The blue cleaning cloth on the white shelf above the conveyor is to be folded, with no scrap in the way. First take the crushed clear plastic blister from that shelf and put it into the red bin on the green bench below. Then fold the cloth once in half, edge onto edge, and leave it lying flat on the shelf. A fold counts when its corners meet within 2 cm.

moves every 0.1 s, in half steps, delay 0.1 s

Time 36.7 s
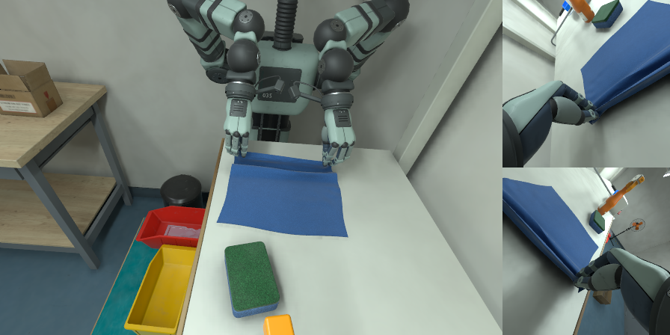C541 R502585361500600498490498401000t512531606i518541605m502539606r490538603e465526441 L549585356500600498490502599000t512469606i518459605m503461606r490462602e590526434

R496460435 L499456438498528501500
R494480426t501515495 L496476429498522501500m500504498
R491504423t501515496 L492502424498514501500t501487496
R490522424 L492522427
R490534434 L493536434
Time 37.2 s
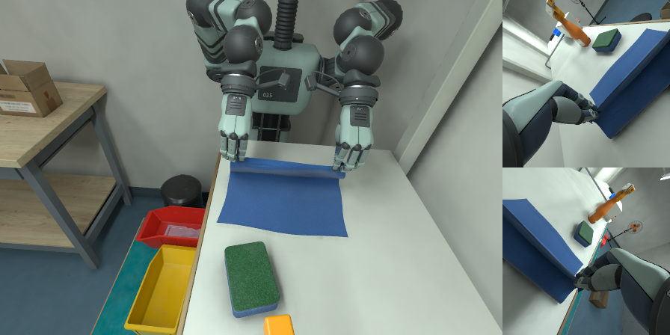C541 R501579344499600498490498401000t512530606i517540605m502538606r490538603e476531434 L548578340499600497509503600000t513469606i518459605m504460606r490462602e584531428

R492540446 L495542446
R494538460 L497538460
R496532474 L499528474
R498518489 L501516489
Rm501497498 L502506499
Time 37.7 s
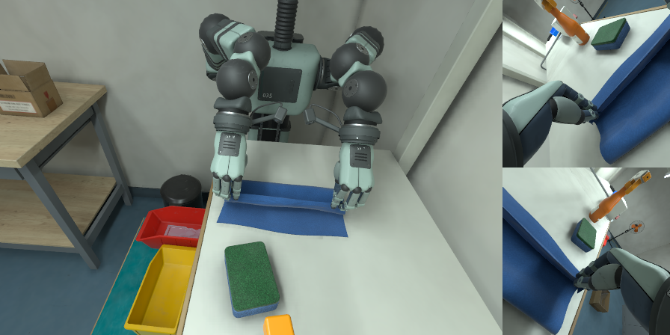C541 R499588330500600498490497401000t512531606i517540605m502539606r490538603e484543424 L547588326499600497510503599000t513469606i518459605m503461606r490462602e574544419

hold
R500500506
hold
Rt501511496i500496499m501499499r500502500 Lt501490497i499502499m500501499r500497500
Rt501502498i501505501m500507500r499510500 Lt500499499i500494501m500493500r499490500
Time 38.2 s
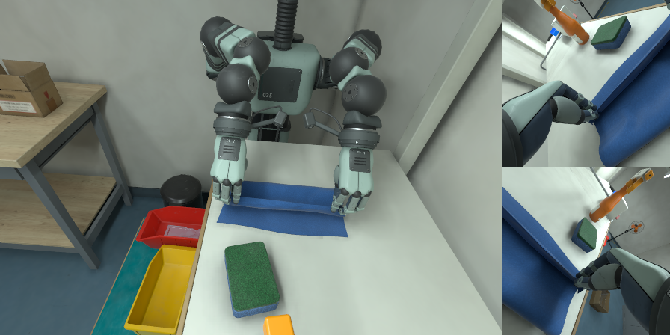C541 R499589329500600497490497401000t512531606i517541605m503539606r490538603e484544423 L547589325499600497510503599000t513469606i518459605m503461606r490462602e574545418

R498498504t501494498i500514501m500512499r499513500 Lt500506499i500486502m500487501r499487500
Rt500492498i500516501m500515499r500514500 Lt500508499i500485501m500488499r500486501
Rt500491499i500515500m501512500r501510500 Lt500509499i500485500m500489499r501492500
Rt500495500i500506499m501506500 Lt500505499m500494499r501494500
Rr500503500 Lt500502500i500497499
